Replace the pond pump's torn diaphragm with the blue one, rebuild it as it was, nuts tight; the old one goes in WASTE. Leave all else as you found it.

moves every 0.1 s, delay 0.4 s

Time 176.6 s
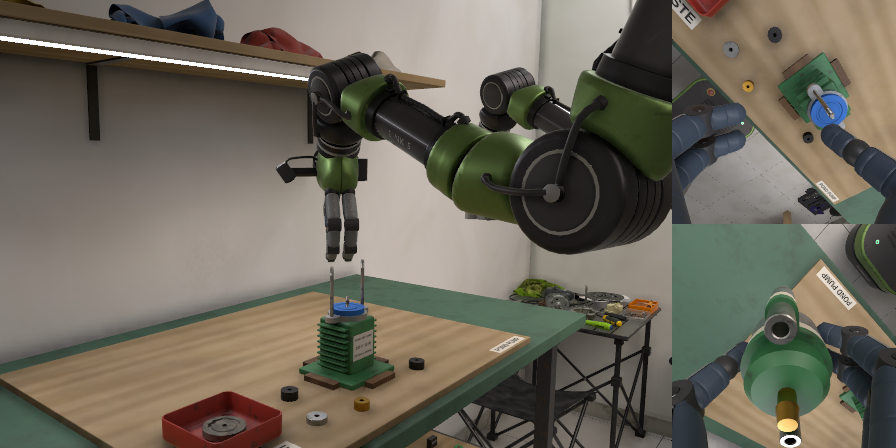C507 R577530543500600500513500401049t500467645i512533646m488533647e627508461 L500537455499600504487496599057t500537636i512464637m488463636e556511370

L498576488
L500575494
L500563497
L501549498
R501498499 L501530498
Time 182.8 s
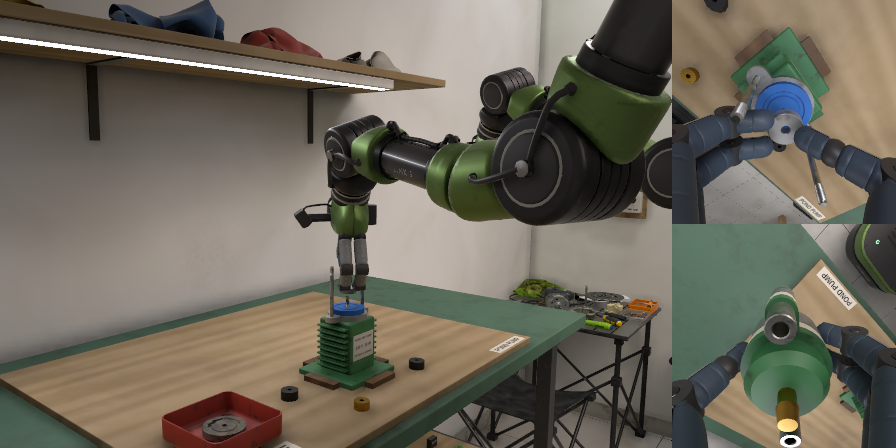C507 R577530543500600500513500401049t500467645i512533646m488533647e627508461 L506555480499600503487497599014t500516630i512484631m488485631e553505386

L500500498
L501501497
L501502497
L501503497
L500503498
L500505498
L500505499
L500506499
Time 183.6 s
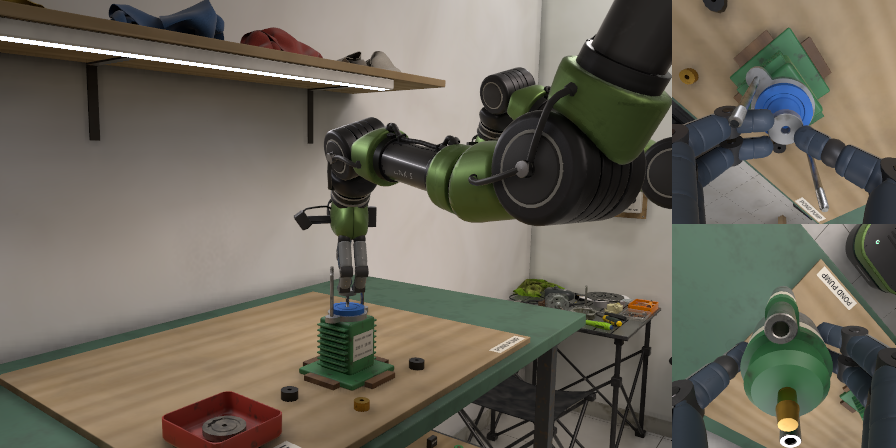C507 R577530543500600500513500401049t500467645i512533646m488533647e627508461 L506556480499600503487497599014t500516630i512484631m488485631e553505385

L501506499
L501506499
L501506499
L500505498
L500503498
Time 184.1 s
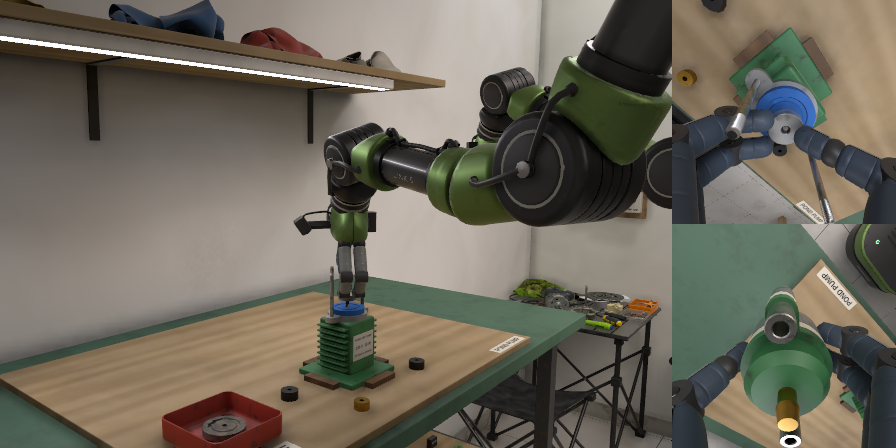C507 R577530543500600500513500401049t500467645i512533646m488533647e627508461 L506558479499600503487497599014t500516630i512484631m488485631e553505385

hold
hold
hold
Lt500495497i500504498m500505497
Lt500498499i500501499m500502499
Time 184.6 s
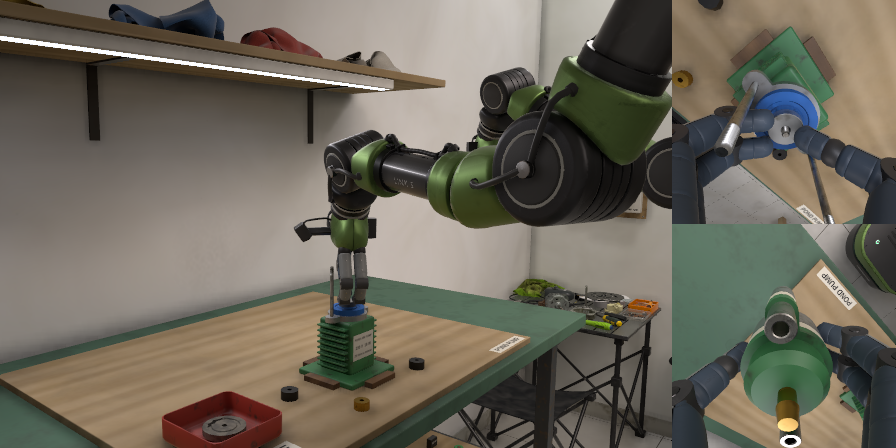C507 R577530543500600500513500401049t500467645i512533646m488533647e627508461 L506560479499600503487497599014t500516630i512484631m488485631e553505385

Lt500501500i500499500m500499500
L501498499t500502500i500497500m500497500
L501491499t500504500i500496500m500496500
L501482499t500509500i500491500m500490500
L500470499t500508500
L500459499i500495500m500494500
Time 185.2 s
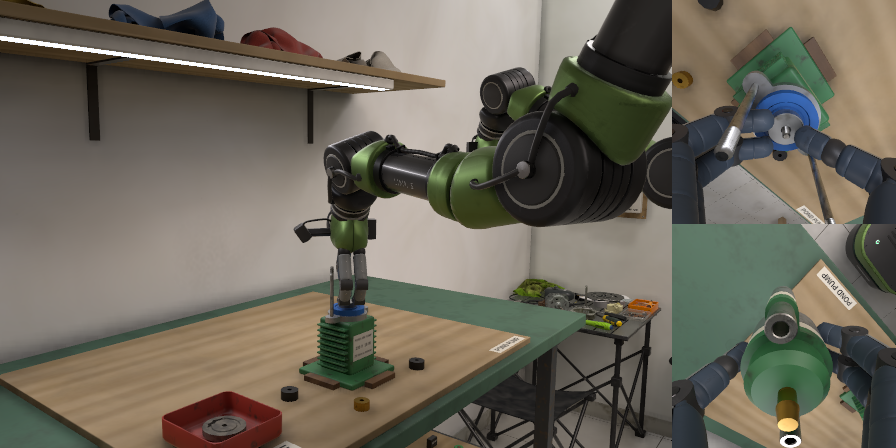C507 R577530543500600500513500401049t500467645i512533646m488533647e627508461 L506560479499600503487497599015t500516630i512484630m488485631e553505385

L500453499
L500452498
L500458498
L500467498
L501479498
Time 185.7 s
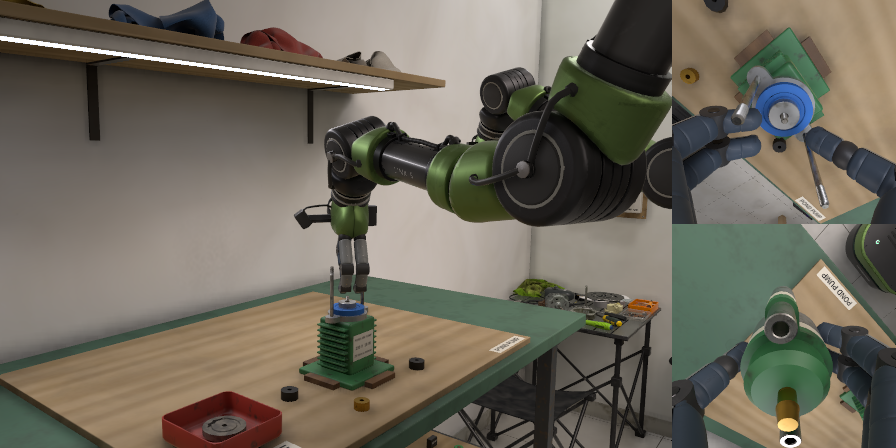C507 R577530543500600500513500401049t500467645i512533646m488533647e627508461 L506552480499600504487496599033t500526630i512475631m488475631e553504386

hold
hold
hold
hold
L500499499
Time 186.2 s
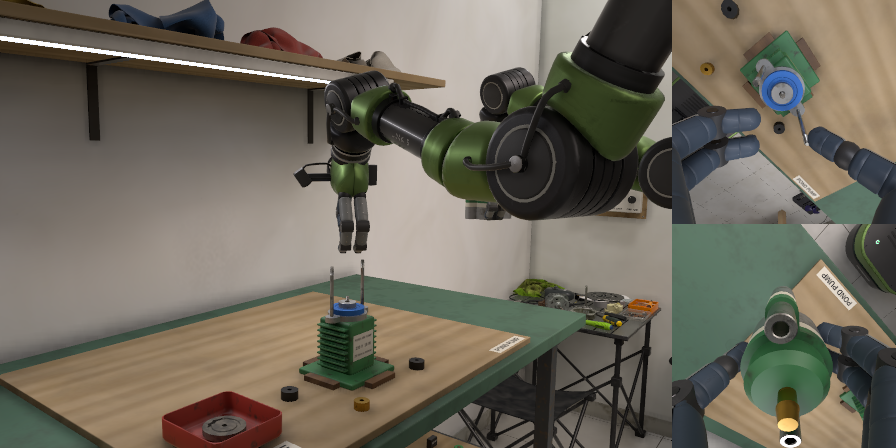C507 R577530543500600500513500401049t500467645i512533646m488533647e627508461 L506538479499600504487496599034t500526630i512475631m488475631e552503387

Lt500506506i500494506m500494505
Lt500522515i500479515m500480514
Lt500538516i500462516m500463516
Lt500538509i500460509m500459509
hold
Lt500514499i500487499
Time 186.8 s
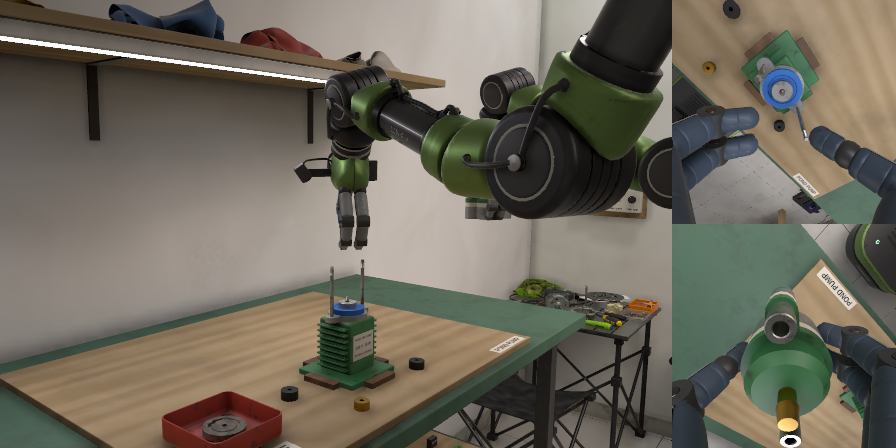C507 R577530543500600500513500401049t500467645i512533646m488533647e627508461 L506538480499600503487497599049t500534637i512467638m488467638e552503388

Lt500506499
Lm500499500
L500498497t500496500i500504500m500504500
L501495492500504500500t500488500i500512500m500512500
L502493484500509500500m500512500
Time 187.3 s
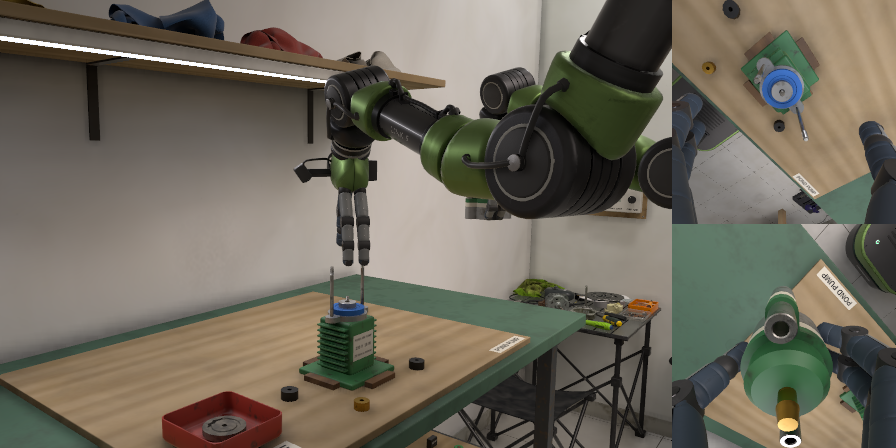C507 R577530543500600500513500401049t500467645i512533646m488533647e627508461 L506538480499600503487497599126t500575646i512426647m488426647e552503388

L504493469499520500500t500490499i500510499m500511499
L506496453499530500500t500489499i500510499m500511499
L508501438498540500500t500489500i500511500m500511500
L510507429498546500500t500488500i500512500m500513500
L510523432498545500500t500488500i500512500m500513500
L509541441498540500500t500488500i500512500m500512500
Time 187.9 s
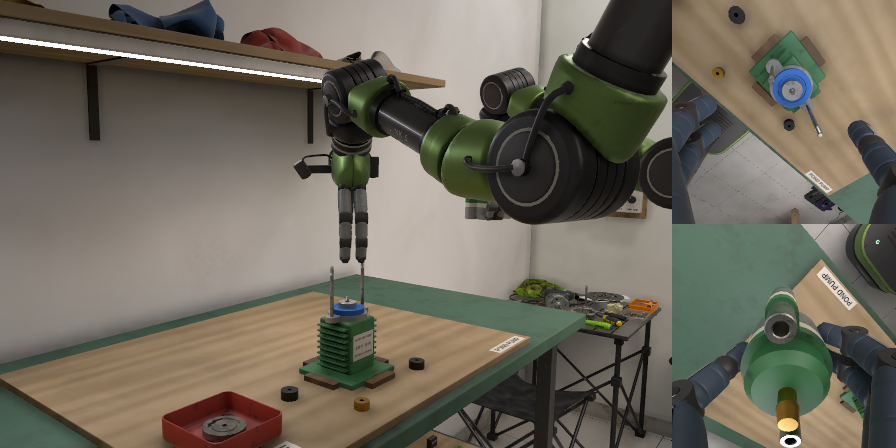C507 R577530543500600500513500401049t500467645i512533646m488533647e627508461 L507536473500600503503497600099t500559645i512442647m488443646e552505384

L506559459499528499500t500490500i500511500m500505500
L504571476499516499500t500495500i500505500m500505500
L502576488t500499500i500501500m500501500
L501575494t500491499i500506500m500508500
L501563497t500498500i500502500m500502500
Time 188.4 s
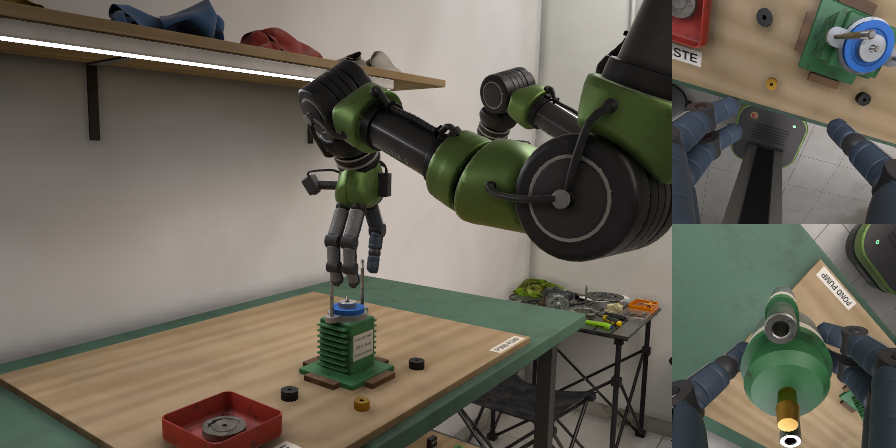C507 R577530543500600500513500401049t500467645i512533646m488533647e627508461 L510546449500600500554500584064t500541645i512459647m488460646e556511371

L501548498t500491499i500508499m500507499
L501530498t500503500i500499500m500499500
hold
hold
L501501499
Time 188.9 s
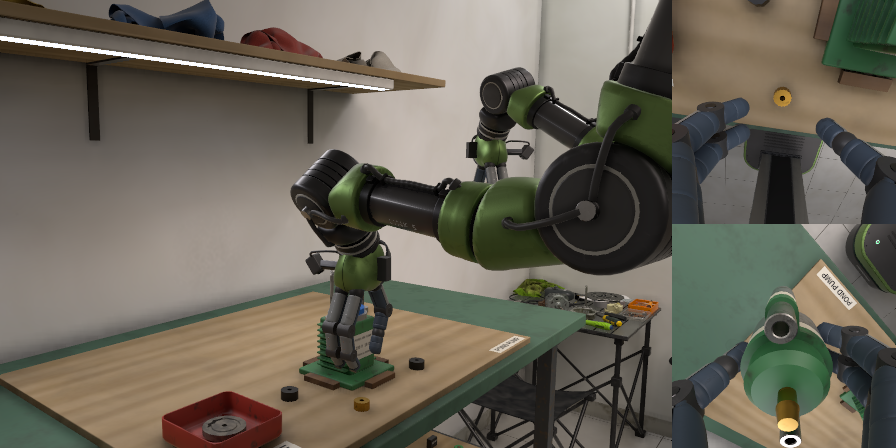C507 R577530543500600500513500401049t500467645i512533646m488533647e626508461 L510572447501600499559500581052t500535645i512465647m488465646e557512368

hold
hold
L501502499t500495500i500505500m500505500
L502506499
L502514499t500495500i500505500m500505500
L501520499t500496500i500505500m500505500
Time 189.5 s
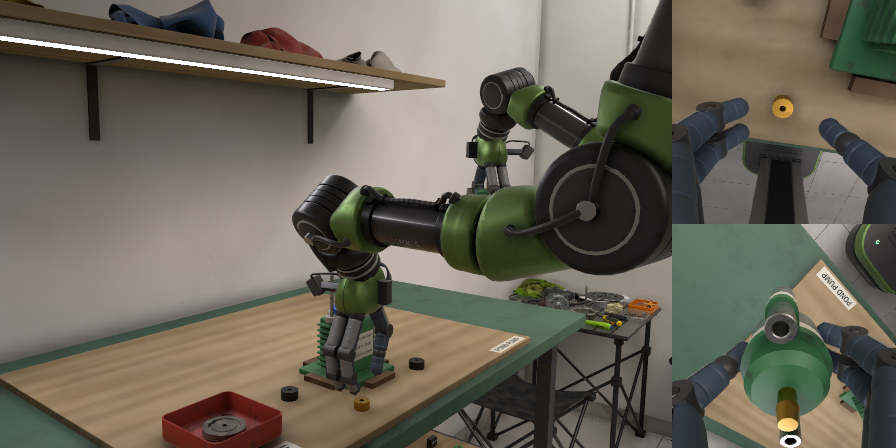C507 R577530543500600500513500401049t500467645i512533646m488533647e627508461 L510576447501600500559500581057t500538645i512463647m488464646e557512368

L501521499t500496500i500505500m500505500
L500519499t500496500i500505500m500505500
L501512499501501501500t500496500i500505500m500505500
Lt500496500i500505500m500505500
L501502499t500496500i500505500m500505500
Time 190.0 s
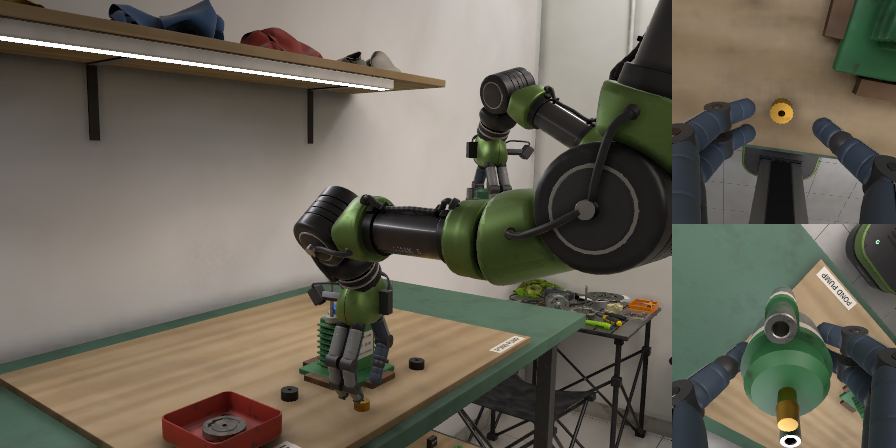C507 R577530543500600500513500401049t500467645i512533646m488533647e627508461 L511582447501600500559500581043t500531645i512470647m488471647e557511369

L501500499500500500500t500496500i500505500m500505500
L500500499t500496500i500505500m500505500
Lt500496500i500505500m500505500
Lt500496500i500505500m500505500
Lt500496500i500505500m500505500
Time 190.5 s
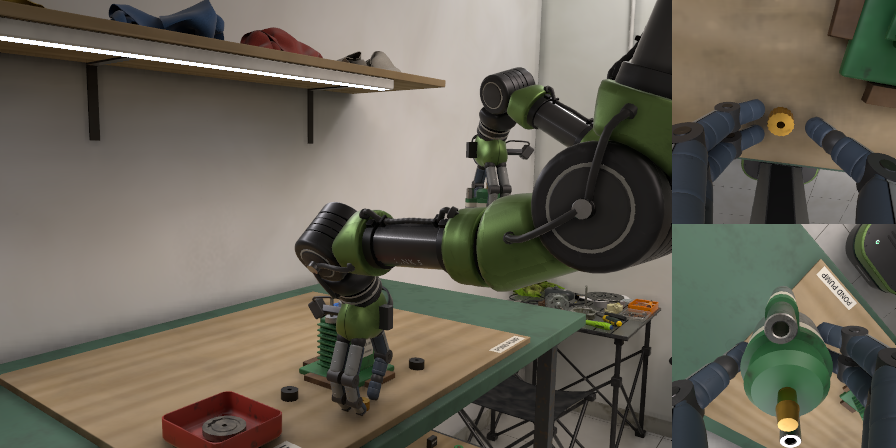C507 R577530543500600500513500401049t500467645i512533646m488533647e627508461 L511585447500600500559500581030t500525645i512478647m488478647e557511369

Lt500496500i500505500m500505500
Lt500496500i500505500m500505500
Lt500496500i500506500m500505500
Lt500501500i500506500m500505500
Lt500498499i500502499m500502499
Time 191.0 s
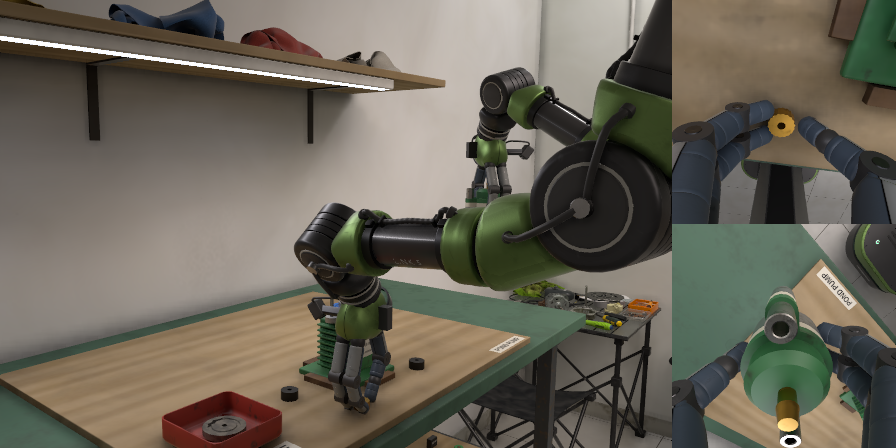C507 R577530543500600500513500401049t500467645i512533646m488533647e627508461 L511585447500600500559500581017t500519645i512485647m488485647e557511369

Lt500494498i500504498m500503498
Lt500490496i500505497m500504497
hold
Li500506497m500506498
Lt500493498i500507497
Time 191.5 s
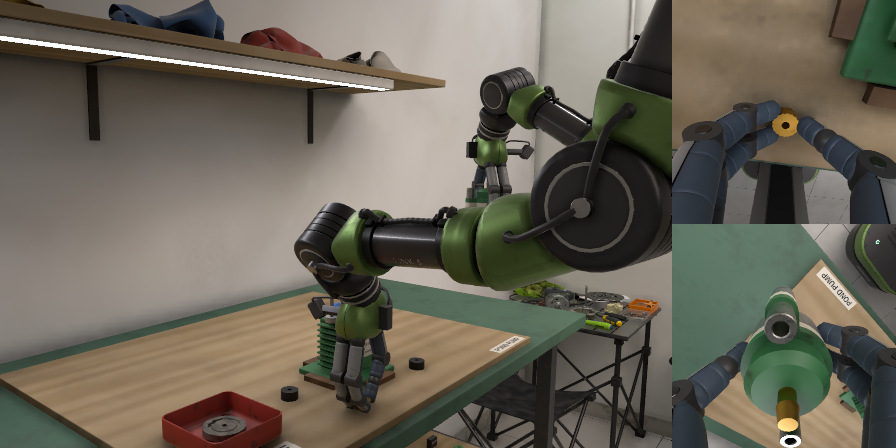C507 R577530543500600500513500401049t500467645i512533646m488533647e627508461 L511585447500600500559500581013t500518645i512488647m488489647e557511369

hold
hold
L501487499
L501473499
L501454499
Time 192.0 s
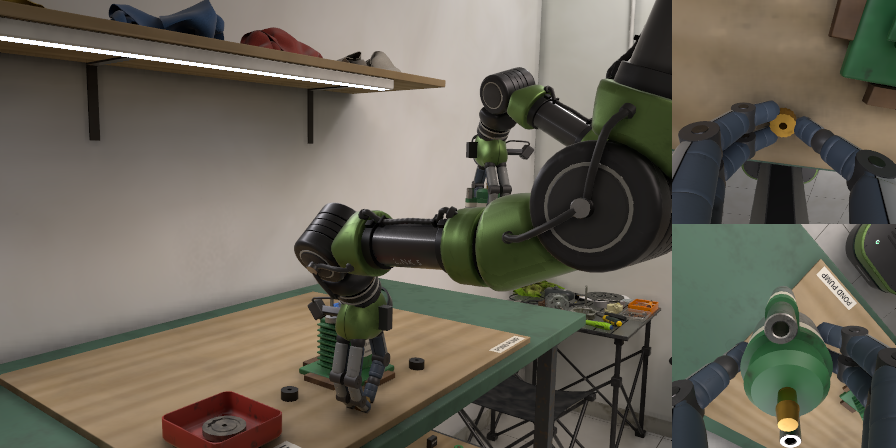C507 R577530543500600500513500401049t500467645i512533646m488533647e627508461 L511585447500600500559500581011t500516644i512488646m488488646e557511369

L500438499
L500427499
L500421499
L500418499
L500418501500502500500
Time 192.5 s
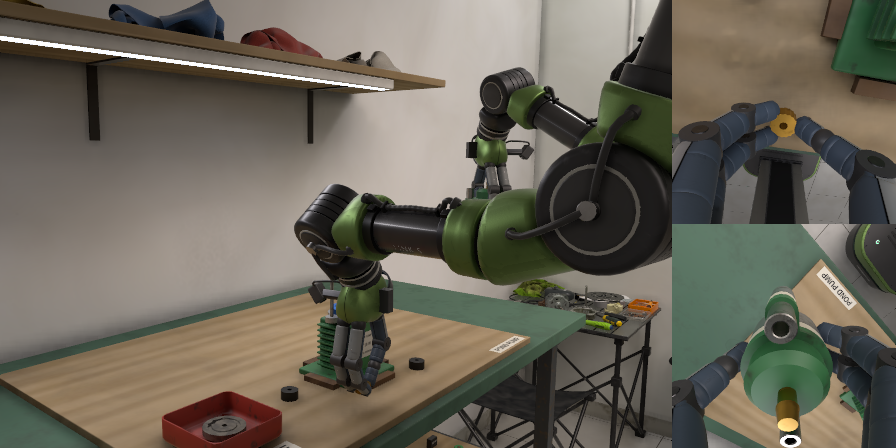C507 R577530543500600500513500401049t500467645i512533646m488533647e627508461 L511574447500600500559500581011t500516645i512488646m488489646e558512368

L499420510500507500500
L498427523500515500500
L495443542499526500500
L493461558499535500500
L491480569499541500500
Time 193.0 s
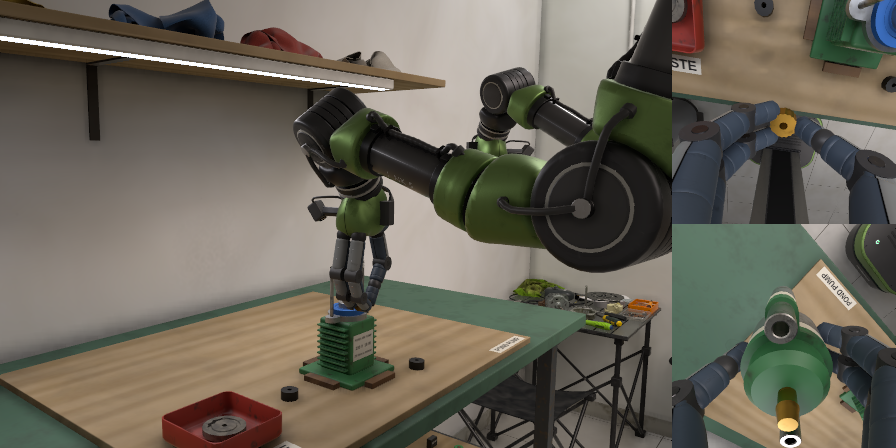C507 R577530543500600500513500401049t500467645i512533646m488533647e626508461 L510544448500600501560500580011t500516645i512488646m488489646e556511370

L491497570500542499500
L494517559501538499500
L497536543501532499500
L499551524501524500500
L500557511501517500500
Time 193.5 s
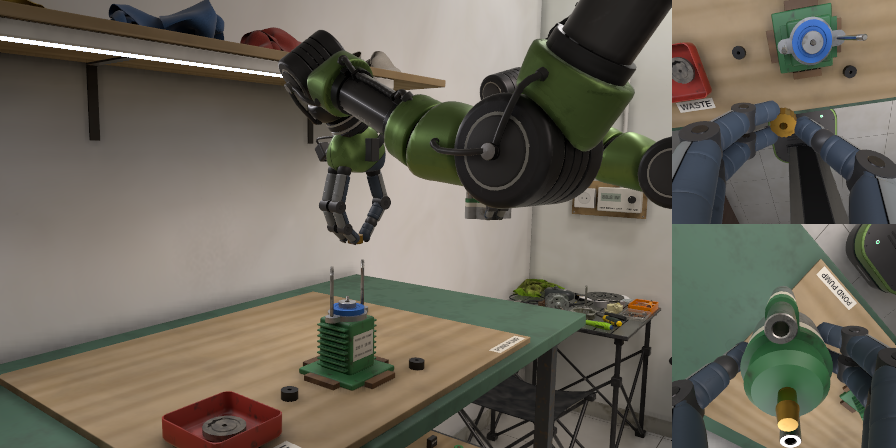C507 R577530543500600500513500401049t500467645i512533646m488533647e626508461 L508530468500600499588501548011t500516645i512488646m488489646e542497393

L500550502501511501500
L500538499
L501523498
hold
L501504498500501500500
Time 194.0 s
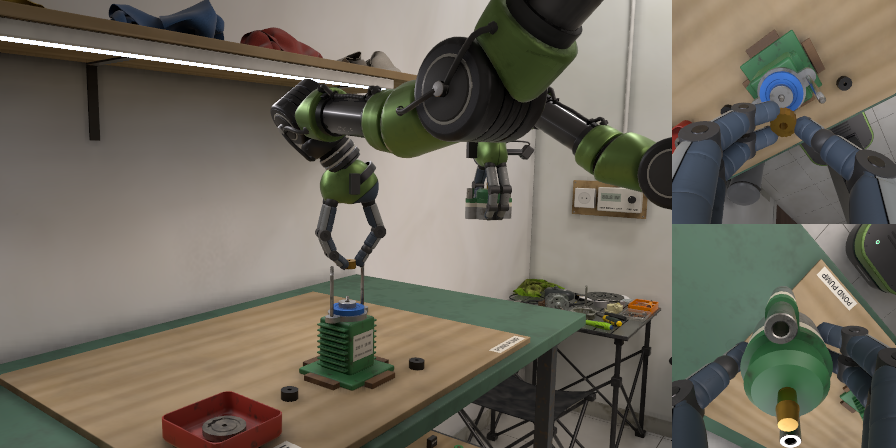C507 R577530543500600500513500401049t500467645i512533646m488533647e627508461 L507547480501600499599500517011t500516645i512488646m488489646e537485405

hold
hold
hold
hold
hold
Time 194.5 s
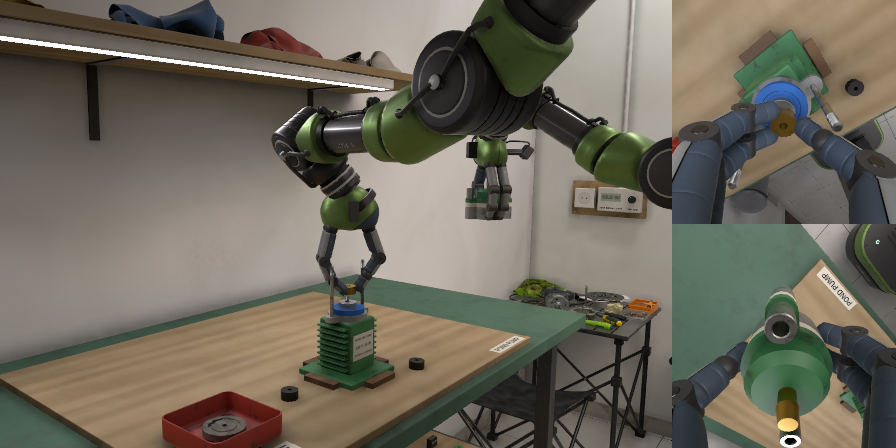C507 R577530543500600500513500401049t500467645i512533646m488533647e627508461 L507553480500600500599500514011t500516645i512488646m488489646e537484406

L500500497
Rt500520495i500482496m500483495 L499501496
L499502496
L499502497
L500503498
Rt500522494i500481495m500482495 L500504498
L500505498
Rm500481495 L501505498
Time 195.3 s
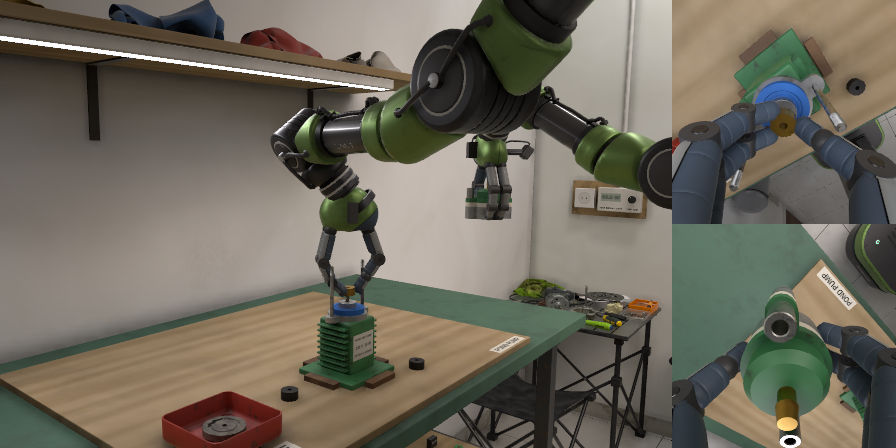C507 R577530543500600500513500401049t500467645i512533646m488533646e627508461 L506554480500600500599500514011t500516645i512488646m488489646e537484406

hold
hold
L500499498
hold
hold
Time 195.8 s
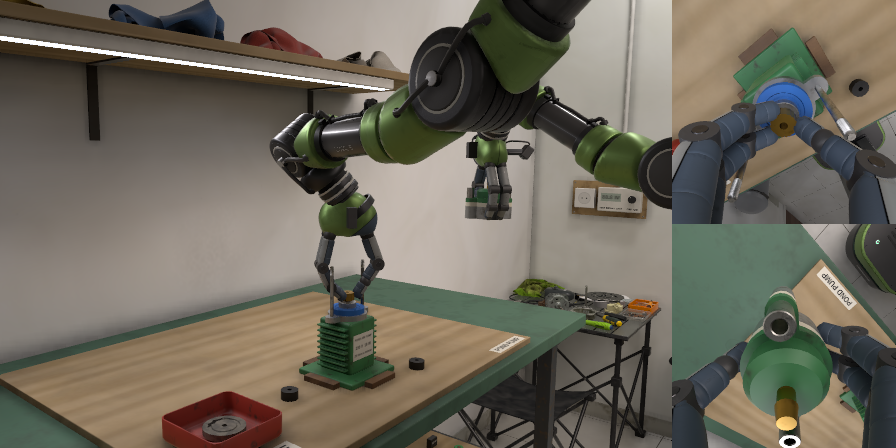C507 R577530543500600500513500401049t500467645i512533646m488533646e627508461 L506556480500600500599500514011t500517645i512488646m488489646e536483406

hold
L501499498
hold
L501499498501502500500
L501500498501521502500
L501500498501544505500
L501500498501565506500
L501500498502575506500
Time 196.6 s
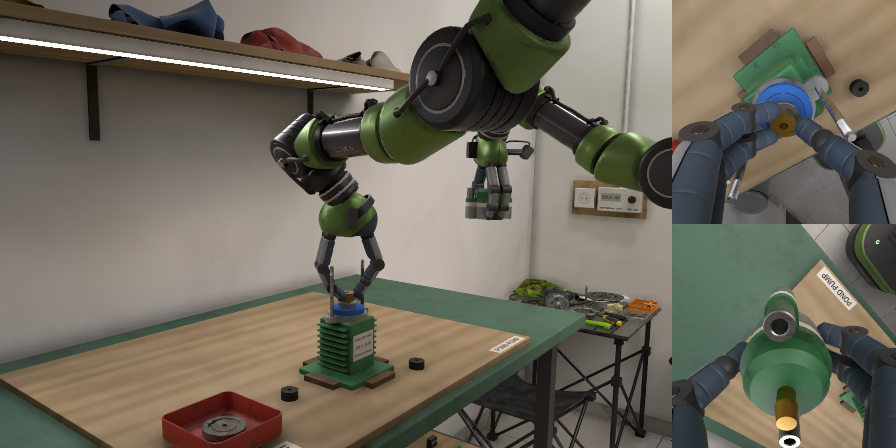C507 R577530543500600500513500401049t500467645i512533646m488533646e627508461 L506555480500600500599500514011t500517645i512488646m488489646e536483406

L501500497501580504500i500505498
L501499497501582502500
L501499497500583501500
L501499497499580500500
L501499497498561500500
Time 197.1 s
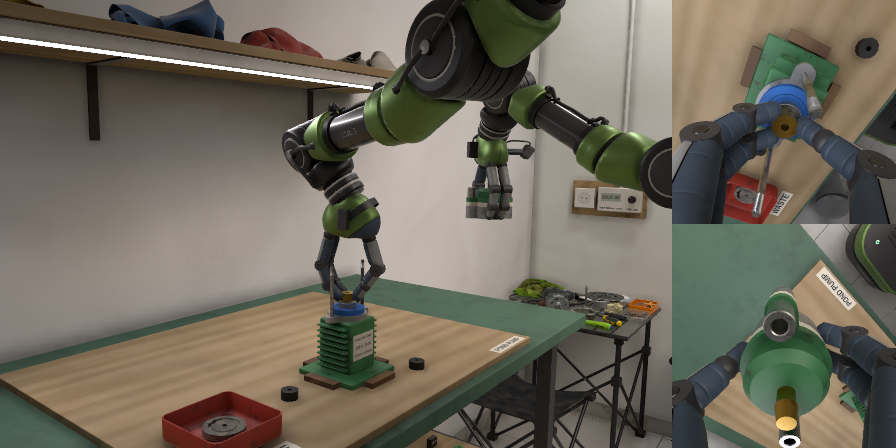C507 R577530543500600500513500401049t500467645i512533646m488533646e627508461 L506556480494600505583507444011t500518645i512489646m488490646e536472416

Li500503499
L501499496499517500500
L501499497
hold
hold
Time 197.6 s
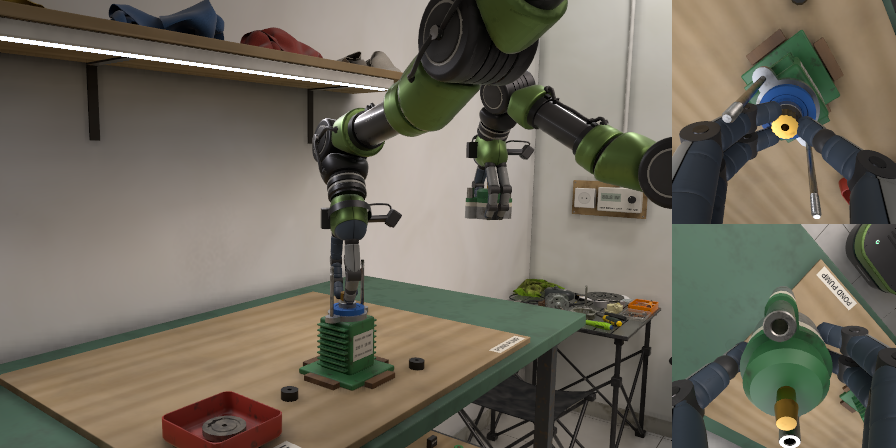C507 R577530543500600500513500401049t500467645i512533646m488533646e626508461 L506556480500600507506507400011t500518645i512489646m488490646e541470420

hold
Lt500493498i500504499m500503499
L501499497500496501500t500497499i500501499m500501499
L501499497500477501500t500501500i500499500m500499500
L502499496500454500500t500502500i500498500m500498500
L502499497501434500500t500503500i500497500m500497500
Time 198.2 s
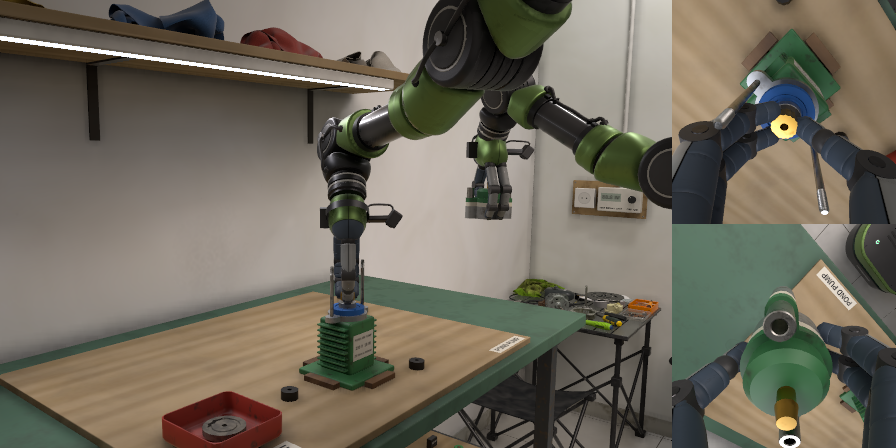C507 R577530543500600500513500401049t500467645i512533646m488533646e627508461 L506556480501600507501507400011t500517645i512489646m488490646e541471419

L503498497500424500500t500504500i500496500m500496500
L502498497500420500500t500504500i500493500m500492500
L503497496500419499500t500504500
L503498496500418499500t500501500
L503498497500422498500t500498500
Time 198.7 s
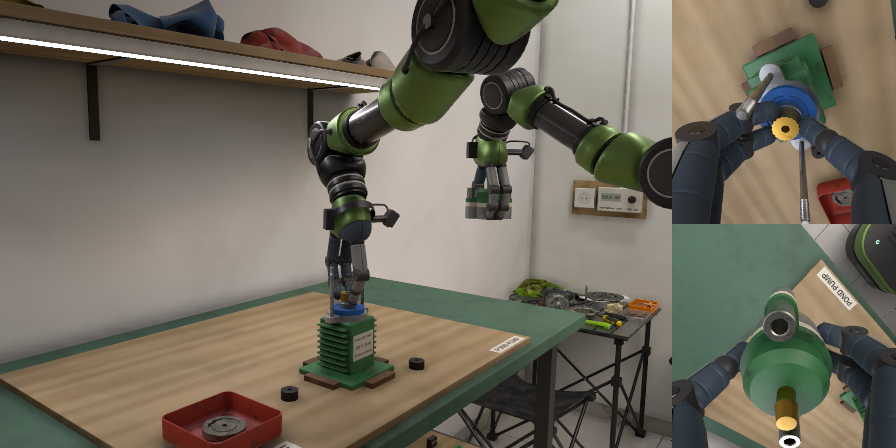C507 R577530543500600500513500401049t500467645i512533646m488533646e627508461 L506556480496600507553508416019t500522645i512485646m488486646e537468420

L503498497500442498500
hold
L502498498501485499500
hold
hold
